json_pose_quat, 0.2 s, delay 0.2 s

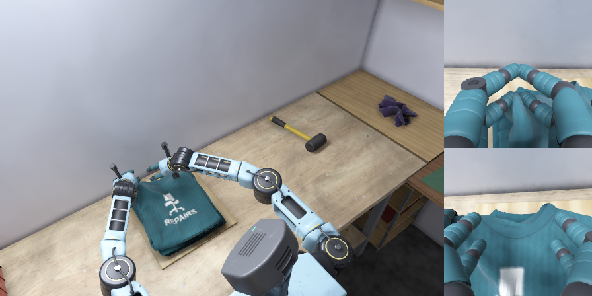R 754 -28 1043, 66 21 -72, 8 -97 -21, 81, tips 19 -49 131, 19 48 131, -19 48 131, -19 -48 131. L 796 106 1042, 78 -21 -59, -10 -97 21, 0, tips 18 5 131, 19 -4 132, -19 -7 130, -19 9 130. Base. Camera -151 232 2049, 61 -37 -71, -56 -83 -5
{"right": {"position": [0.754, -0.028, 1.043], "rotation": [0.112, -0.928, 0.002, -0.355], "gripper": 0.081, "thumb": [0.019, -0.049, 0.131], "index": [0.019, 0.048, 0.131], "middle": [-0.019, 0.048, 0.131], "ring": [-0.019, -0.048, 0.131]}, "left": {"position": [0.796, 0.106, 1.042], "rotation": [0.120, 0.892, 0.000, 0.436], "gripper": 0.000, "thumb": [0.018, 0.005, 0.131], "index": [0.019, -0.004, 0.132], "middle": [-0.019, -0.007, 0.130], "ring": [-0.019, 0.009, 0.130]}, "base": [0.000, 0.000, 0.000]}

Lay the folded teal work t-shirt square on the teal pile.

{"right": {"thumb": [0.019, -0.049, 0.132], "index": [0.019, 0.049, 0.131], "middle": [-0.019, 0.049, 0.131], "ring": [-0.019, -0.049, 0.131]}, "left": {"position": [0.801, 0.112, 1.020], "thumb": [0.018, -0.019, 0.116], "index": [0.019, 0.031, 0.105], "middle": [-0.019, 0.023, 0.109], "ring": [-0.019, -0.021, 0.110]}}
